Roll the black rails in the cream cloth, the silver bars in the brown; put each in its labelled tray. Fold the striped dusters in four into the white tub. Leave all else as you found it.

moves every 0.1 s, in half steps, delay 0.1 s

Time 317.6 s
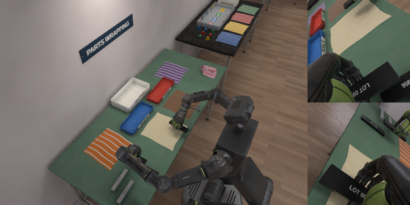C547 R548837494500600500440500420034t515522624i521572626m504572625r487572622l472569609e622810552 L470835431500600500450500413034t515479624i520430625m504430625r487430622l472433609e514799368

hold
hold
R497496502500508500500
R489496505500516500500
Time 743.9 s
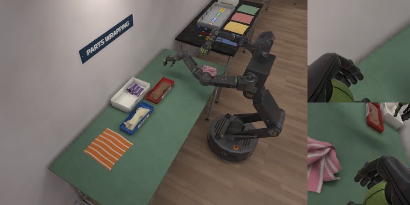C547 R630826713500600500424500435038t515520624i521574626m504573625r487573621l472575609e717798726 L534812657482598511583521448035t515478624i521428625m504428625r488428622l472425609e602788574

B494485500
hold
hold
hold
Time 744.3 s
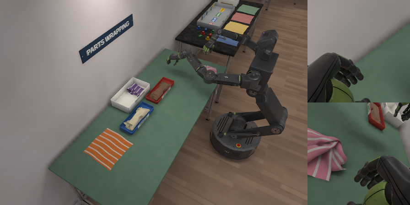C547 R637826717500600500424500435038t515520624i521574626m504573625r487573621l472575609e724798731 L540813661482598511583521449035t515478624i521428625m504428625r488428622l472425609e608788578

hold
hold
hold
hold
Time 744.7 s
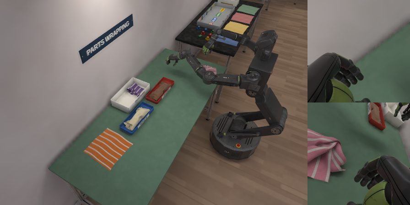C547 R636826716500600500424500435038t515520624i521574626m504573625r487573621l472575609e724798731 L540813660482598511583521449035t515478624i521428625m504428625r488428622l472425609e608788578

hold
hold
hold
R504498495500494500500t500501500i500499500r500497500l500497500 L528498492499506498500t500501500r500502500l500502500
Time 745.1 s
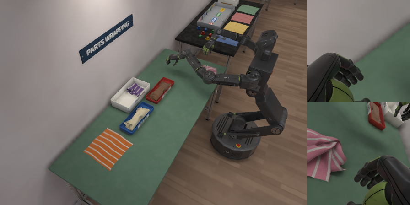C547 R636826717500600500424500435038t515520624i521574626m504573625r487573621l472575609e724798731 L540813661482598511583521449035t515478624i521428625m504428625r488428622l472425609e608788578

R505498490500488500500t500506499i500497499m500499500 L556500484499512498500t500496500i500502500m500501500
R507498484500482500500t500503500i500496500m500497500 L581502479496516498500t500498500m500502500l500502500
R507498481500476500500t500506499i500497500m500498500 L599506477495520496500t500495500i500503500
R506498482500474500500t500500501m500498500 L607508479496522493500t500501500i500499500m501500500
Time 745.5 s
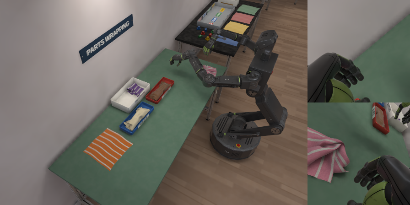C547 R637826715500600500429500429033t515524624i521571625m504572625r487571621l472573609e723798731 L550813658484598511579519442032t515476624i521430625m504429625r488429622l472427609e607790570

R506498482500476500500t500505499i500498499 L605510480496522493500t500494499i500503499m500502499e500510453
R506498482500476500500t500498500i500501500m500499500 L603512484494524494500t500502500i500499500m500501500e500504462
R506500482501474502500i500501500 L600514488494524494500e502506468
R505502481500474500500 L597514490494524494500
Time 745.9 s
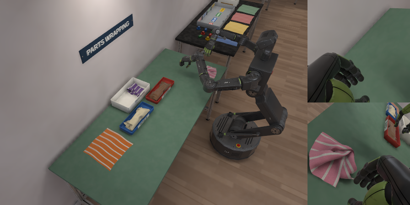C547 R638827711500600500444500417028t515527624i521569625m504570625r487570621l472573609e719799730 L573816654488599510569515429027t515473624i521432625m504431625r488429622l472427609e607793558

R506502480502476499500 L594514492496524493500
R505500481500476500500 L593516495496524493500
R504500479500474500500 L590516497494522494500
R504502479500476500500 L587516501495520496500
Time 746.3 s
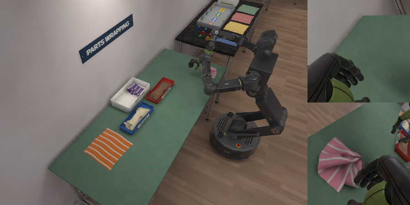C547 R639827707500600500461500408031t515524624i521570625m504570625r487570621l472573609e716799728 L594819653494599508555510417031t515476624i521430625m504431625r488429622l472427609e607795554

R504504479500476500500 L588518505495520496500
R503508475502476499500 L590520506495520496500
R502510473502478499500 L592520509496518498500
R500514474500478500500 L590524513496516498500e500510531
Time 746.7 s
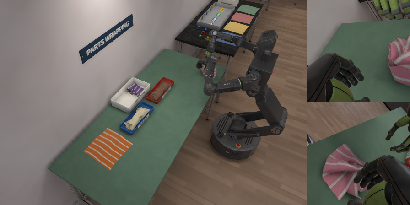C547 R639829703500600500479500402031t515524624i521570625m504570625r487570621l472573609e711800726 L613824654497600505542506410031t515476624i521430625m504431625r488429622l472427609e607798557

R500518474500478500500 L584528514495518499500e501508537
R499522475500478500500 L573528516496518498500
R501522478502478499500 L563530515496516498500
R500524481502482499500 L547530516496512498500
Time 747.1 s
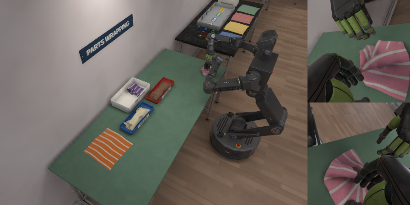C547 R639833697500600500496500400031t515524624i521570625m504570625r487570621l472573609e707802724 L631830657499600502530502405031t515476624i521430625m504431625r488429622l472427609e608800564

R501526486501488502500 L531532516499508498500
R501532490 L523536514499506498500
R501536490 L517536513500502500500
R500530493e502508499 L511530507
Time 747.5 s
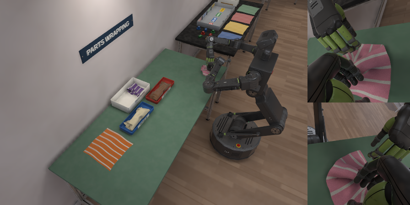C547 R639839694500600501506501400031t515524624i521570625m504570625r487570621l472573609e706805722 L639838661500600500523500403031t515476624i521430625m504431625r488429622l472427609e609805570

R501522497 L507520503
L503508501
R501500497
R501498497
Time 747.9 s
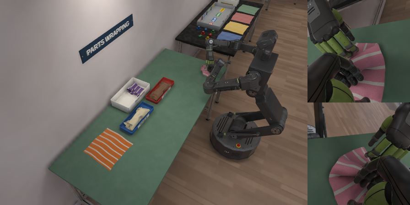C547 R639845694500600501506501400031t515524624i521570625m504570625r487570621l472573609e706806722 L641843662500600500523500403031t515476624i521430625m504431625r488429622l472427609e610808571

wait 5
L499500498
hold
hold
hold
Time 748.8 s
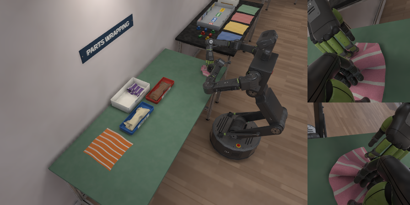C547 R639845694500600501506501400031t515524624i521570625m504570625r487570621l472573609e706806722 L640843662500600500523500403031t515476624i521430625m504431625r488429622l472427609e610808571

R502502499 L502502499
R500506500 L502508499
R498512501 L502512499
R498516501 L503514498
R500518500 L502516496
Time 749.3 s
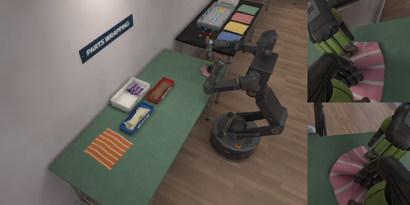C547 R638847694500600501506501400031t515524624i521570625m504570625r487570621l472573609e706807722 L641845662500600500523500403031t515476624i521430625m504431625r488429622l472427609e611809571

R500518500499500498500 L502516496
R500512500 L502514499
R500508500 L502508499
hold
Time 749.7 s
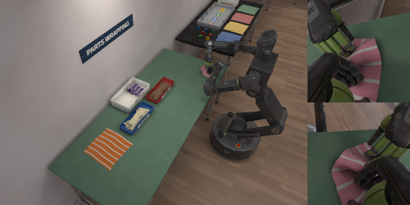C547 R638851694501600500506500400031t515524624i521570625m504570625r487570621l472573609e706809721 L641849662500600500523500403031t515476624i521430625m504431625r488429622l472427609e611811570

L501500497
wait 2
L502498499
R502500499 L502500499
R502504499 L502504499
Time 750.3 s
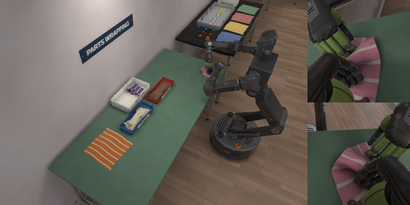C547 R638851694500600500506500400031t515524624i521570625m504570625r487570621l472573609e706809721 L641849662500600500523500403031t515476624i521430625m504431625r488429622l472427609e611812570

R502506499 L502506499
R501506497 L502506499
R502506499 L501506497m500499500
R500506500t500504500i500498500r500495500l500495500 L501508497
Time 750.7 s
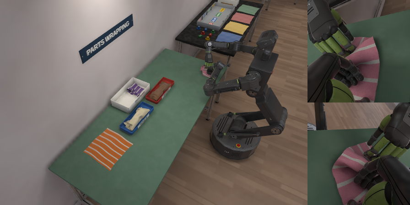C547 R638852694500600500506500400031t515524624i521570625m504570625r487570621l472573609e706809721 L641850662500600501523501403031t515477624i521430625m504431625r488429622l472427609e612812570

Rt501510498i500495499m500498500 Lt500500501
R502508499t501516496i500492498m500496499 Lt501496500i500502500m500501500r500505500l500506500
Rt501512498i500494499r500497500l500497500 Lt501490498i500505499m500503499
Rt500503500i500498500m500499501 Lt502484496i500508498m500505499r500505500
